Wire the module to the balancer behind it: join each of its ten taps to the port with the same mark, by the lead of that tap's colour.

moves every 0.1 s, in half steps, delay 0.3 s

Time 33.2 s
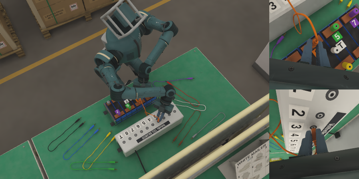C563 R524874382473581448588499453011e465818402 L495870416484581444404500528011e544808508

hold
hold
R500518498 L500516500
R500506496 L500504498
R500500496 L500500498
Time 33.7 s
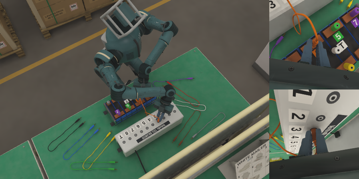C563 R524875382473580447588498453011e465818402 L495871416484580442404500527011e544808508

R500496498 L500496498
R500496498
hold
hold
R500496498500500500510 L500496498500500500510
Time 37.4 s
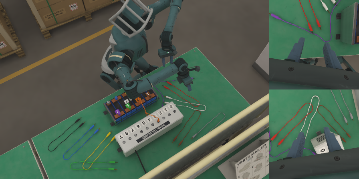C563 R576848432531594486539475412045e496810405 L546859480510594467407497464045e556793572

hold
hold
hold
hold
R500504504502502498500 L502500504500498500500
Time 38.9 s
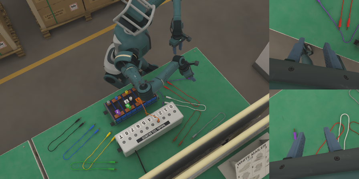C563 R584872458559580494506488401045e506819403 L562857504509598484432494427045e553792587

R502574550506516468500e585546544 L513506515509468515500
R505572546504510468500e581556546 L511510509507470515500
R510558529503504480500e552550532 L506506504505478510500
R517540511503502490500 L502504502504488506500
R514518501
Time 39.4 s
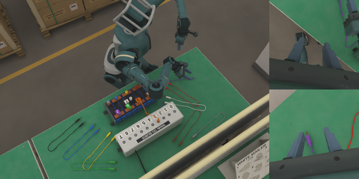C563 R584891472577562488487497401045e526830412 L567857511498600493458493410045e555793587

R504504500
hold
R500500500
R502502500500500500493
R504516502
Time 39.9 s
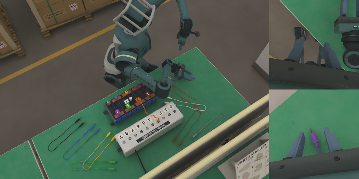C563 R586899475581557488485500401045e529835415 L567858511495600495465494406045e555794587

R506528504500498502485
R506532504
R504528502
R502520502
R500510500
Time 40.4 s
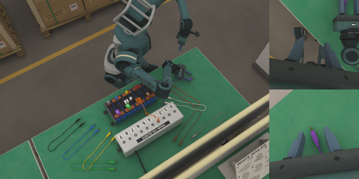C563 R587903476581558488486500401039e531838415 L567858511495600495465494407045e555794587

R500508500
hold
R500508500500500502471
hold
hold
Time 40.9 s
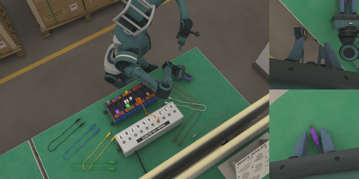C563 R587905476581557489486500401029e531840416 L567858511495600495465494407045e555794587

hold
hold
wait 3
R498474494e492472495 L500500504500498500500
R499436492e481448489 L497498510500498502500
R496400494e467432482 L493496516500498502500
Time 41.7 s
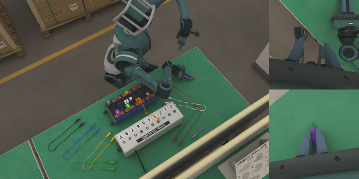C563 R587905477582557489486501401011e532840416 L567858511495600495465494407045e555794587

R493384491500502502500e457428481 L493498518500496504500
R491378483e445430478 L493500518500496504500
R489380479502502504500e438436475 L491500517502496504500
R484380475502502504500e432444475 L491500517502496504500
R482382471502502504500e429454477 L491500515500494504500
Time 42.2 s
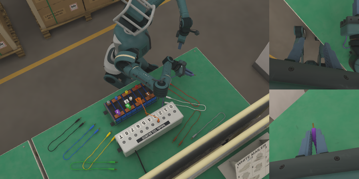C563 R586883474580558488485500401011e522823411 L566857515493600495468492406045e554794591

R480384467502502504500e431466479 L491502515500494504500
R478384466502502506500e435472481 L491502513502496504500
R476386466502502506500e443476488 L489504511502496504500
R476386468504500506500e450480492 L489506509502494504500
R476386468504498506500e460482497 L489506509502494504500
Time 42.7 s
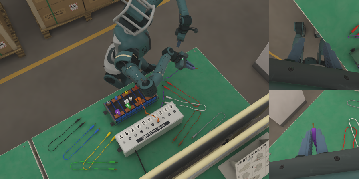C563 R582850466578561488484501401011e503811405 L564857519489599495472492404045e553794595

R476386470503498508500e470480502 L489506507502496504500
R476386472505498508500e477476508 L489508507502496504500
R476386474505496508500 L487508507502494504500
R474386474505494508500 L488510505502494504500
R474384476507492509500 L486510505502494506500
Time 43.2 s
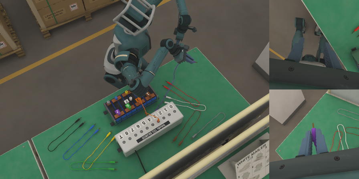C563 R576819457574567490484503401011e493806405 L561859521486599496477492403045e553794597

R477384484509492511500 L484514505502494506500
R482386497511490511500e511450547 L482516505502492506500
R504414530513492509500 L478520504501490510500
R525450564514496505500 L472526504503488512500e502502500
R546496588510500501500 L476524504503490510500
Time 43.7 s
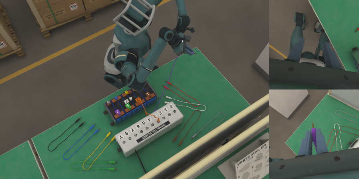C563 R569787452568574500491509401011e493795413 L557862523481598496483493402045e554795598

R555530598508504499500 L482518501502492506500
R559544600506506498500 L486516501500494506500
R559542602504508498500 L486516501500494506500
R559536602504508498500 L486514501502494506500
R559532602506508498500e543484571 L486512501502496506500
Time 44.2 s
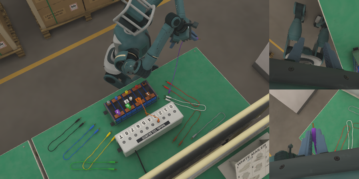C563 R578782472565575508492518402011e504789427 L550868524473596496493494400045e555796598

R559528604506508498500 L488514499500494506500
R557526604506508500500 L488514499500494506500
R557528606506506502500 L486516501500494506500
R557530604508506503500 L486516501500494506500
R557536604508506503500 L484518501499492508500
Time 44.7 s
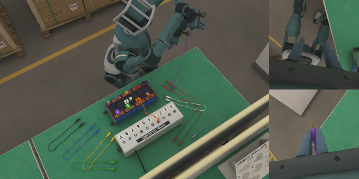C563 R594791501566575507484523404011e517786448 L547872524468595495499494400045e556798597

R553546600508504503500 L484520499499492508500
R548566590508502505500 L482522499499490508500
R541584575510502507500 L482524499499490510500e506508500
R530602552507500511500 L484524499499490510500
R520614532505500514500 L484524499497490510500
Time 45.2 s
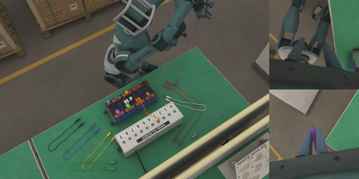C563 R609802529563577509479528406011e529792475 L543877524462592492506494400045e558800598

R511618517505500516500 L484522499497490510500
R507614509503498516500 L486518499497492508500
R506588502501498512500 L490514499500494506500
R502556502501500508500 L494510500500496504500
R500526500500500504500
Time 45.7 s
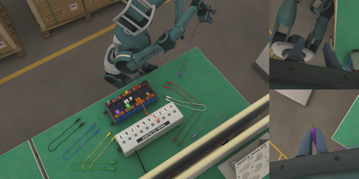C563 R615832540554583513475531408011e539804476 L538883523455588487516493401045e561804599

hold
hold
hold
hold
hold
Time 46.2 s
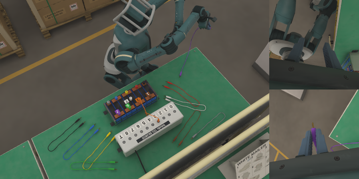C563 R615843540549586513474529408011e541807475 L537885523453587486518494402045e561805599

hold
R505500480496486504500 L513502483498480506500
R513502459489472509500 L531502462495460514500
R518506441485460511500 L548502445492446522500e516526505
R515508435483450511500 L561500434488438525500e518532507
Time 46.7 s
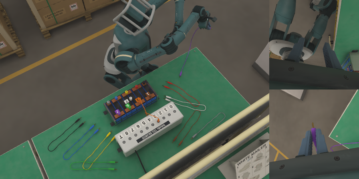C563 R616842539548587514477528407011e541807474 L538885522453586482524493403045e562805599

R511510429481446511500 L571498429486436527500e519540509
R507516426481442509500 L581498428484436527500e520544507
R503522428483440507500 L589504432480438523500e520548505
R499526432486440505500 L589516434481442519500e522554500
R496526442488446505500 L573536437483454515500e527560482
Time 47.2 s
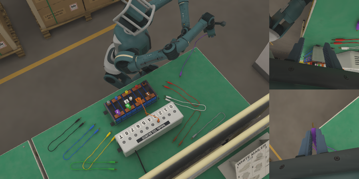C563 R619845521532593518520512403011e544813466 L556885505454571446573496432045e567815601

R493524451490456505500 L550552441487466509500
R494516470494472504500 L525548456494480504500
R495508486496486502500 L504534470
R498502496 L495518486498500500500
R500500498498498500500
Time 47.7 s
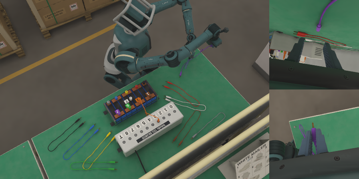C563 R619851506519596520559505420011e545817458 L573895489471558424593500465045e573829596

hold
hold
L500500500
hold
L498506496500496500490
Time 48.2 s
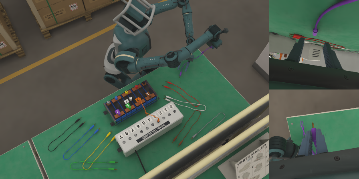C563 R618851506518596519562504421011e546817458 L572897487471557423594500465045e574831595

L493520485500488500500
L489532479500484500483
L491532483500488500500
L495526492500494500500
L498518496
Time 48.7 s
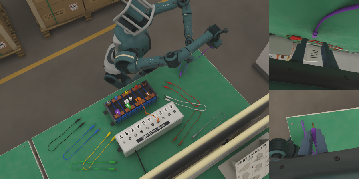C563 R618851506518596519562504421011e546817458 L571901485477557421596500471026e574833592

L500510498
L500508498502498500474
hold
hold
hold
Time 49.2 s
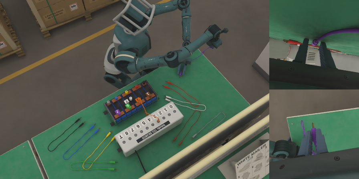C563 R618851506518596519562504421011e546817458 L570904483479557421597500475018e575835591

hold
hold
R489486481500488498500 L502478504502504498500
R477472460500474494500 L505446510504508496500
R466458445501464492500 L513414521509516491500
R460454441501458492500 L518404535513526487500
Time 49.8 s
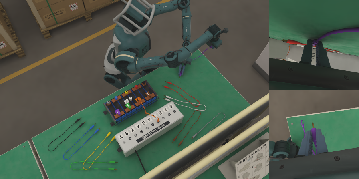C563 R618851504518596520564504424011e545817456 L571903484479558421597500474011e575833591

R458456443501456490500 L527402544513532483500e469426514
R456458447503458490500 L531404546516536479500e467432508
R455458451505458490500 L533402544516540473500e470440500
R453460457505458490500 L535402541514544467500e473448492
R450464464505456490500 L539404537515548463500
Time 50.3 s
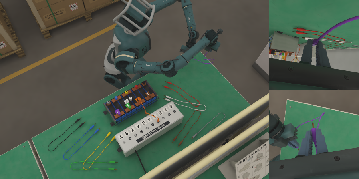C563 R607839489518594528588497453011e537814436 L576878493470569434587491451011e567813595

R448466470505456492500 L542404531515550459500
R450474476501456492500 L544414523513554453500
R453482483496458494500 L547426515511556453500e485472459
R465490489494468496500 L542446507509550461500e489480461
R476496494492478497500 L530466502504536470500e494488471
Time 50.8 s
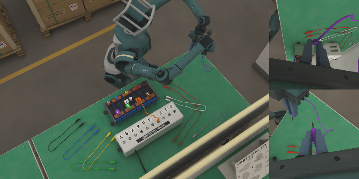C563 R594829480513592538599489492011e530815424 L587852503475587458549474417011e561801590

R488498497494488498500 L516484499501520484500
L506496500
R500500500
hold
hold
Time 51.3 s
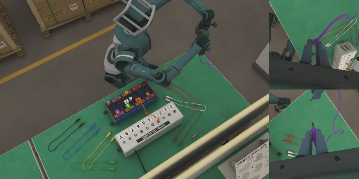C563 R588827478509593536598486511011e529815423 L593843504486593468517470406011e559798583

hold
B500500498
B500499492
B500498484
B501498476
B501498467
B501497459
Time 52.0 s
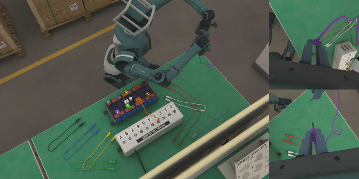C563 R587827476510593536599486509011e526815421 L593843502485593468516470406011e561799581

B501496453
B502495446
B502494439
B501494434
B501494430
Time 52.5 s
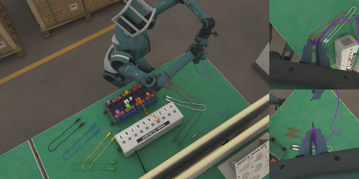C563 R578827458515593534599486494011e508815412 L588843483480593470502470405011e569799564

B502494426
B502493422
R500500500 B502493420
B502493419
B502493419
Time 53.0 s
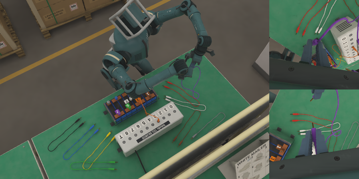C563 R557827430523593529594486468011e476815403 L573843451473593477477470407011e575799534

B502493419
B502493420
B502493421
B501493425
B501494429
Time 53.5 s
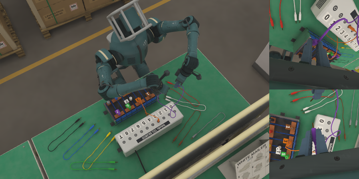C563 R523827405531593520580486441011e438815405 L545843420467593486450470419011e572799499

B502495434
B502495439
B501495445
B501495451
B501496458
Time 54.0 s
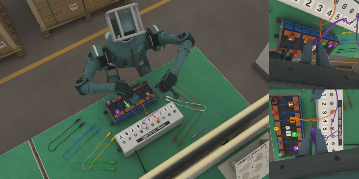C563 R488827393535593511561486422011e407815415 L513843402465593495430470436011e562799470

B501497466
B501498474
B501499483
B500500491
hold
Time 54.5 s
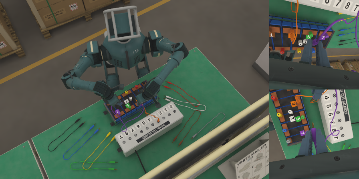C563 R466827391537593505547486413011e391815425 L492843395464593501420470448011e552799456

hold
hold
hold
hold
hold
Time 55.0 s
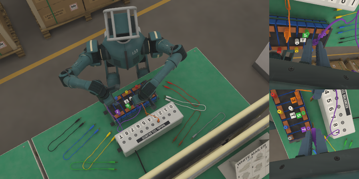C563 R463827391537593504545486412011e390815426 L489843395464593502419470450011e551799455

R499502510496488504500 L503492488490516493500
R497504520491476507500 L508486473477532484500
R494510524485468515500 L511486459468544478500
R490516523476466524500e499480510 L516488447460552475500
R491526517465468534500e497468518 L517492435454552475500
R489534511457470539500e497466520 L513496427449550478500
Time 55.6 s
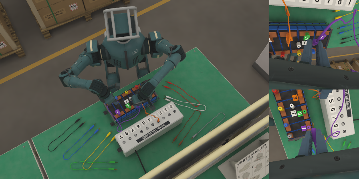C563 R462828393532594504556484418011e390815426 L490841391471596496410472467011e547798454

R492542503453472545500e502462522 L504506422447546480500
R496552498453476547500e513466517 L496518419449544484500
R504568496456482551500e534478504 L484540423457542491500
R510582495462490549500 L477564432466540498500
R510592495475498536500 L479586454478528502500e514542475
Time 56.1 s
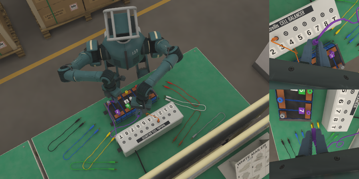C563 R460837396500596473582484445011e391806431 L493841372484592463403491521011e546800452

R506592498487500519500 L488592477490516503500e514536479
R502574500495500508500 L493574491498508502500e509528485
R502550500 L498550498
R502524500 L500524500
L500508502
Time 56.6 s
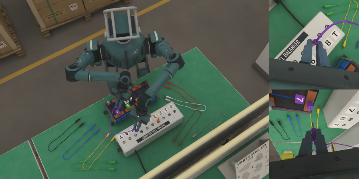C563 R462860396473582449589500453011e401807427 L489860359474582449412500547011e549810446

hold
hold
hold
hold
R498508500 L500508498
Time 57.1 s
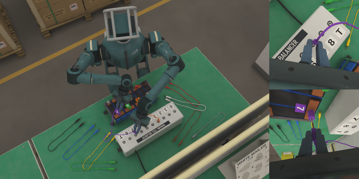C563 R462865396473582450588500453011e402809426 L489865359473582450412500547011e549811445

R498518502 L500516496
R500520500 L500518498
R500514500 L500514500
R500510500 L500512500
R500510500 L500510500
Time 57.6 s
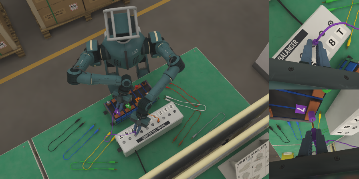C563 R462867396473582450588500453011e402810425 L489867358473582450412500547011e549812444

L500506500
R502504502500500500500
hold
hold
R500510502 L500510500
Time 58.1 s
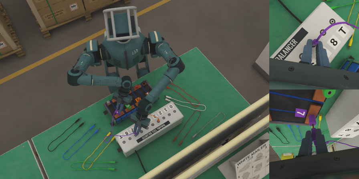C563 R462870396473582449588500453011e402811425 L489870358473582450412500547011e549813444

R500518502 L500520500
R500522502 L500526500
R500524502 L500530498
R500528502 L500532498
R500532500 L500538498
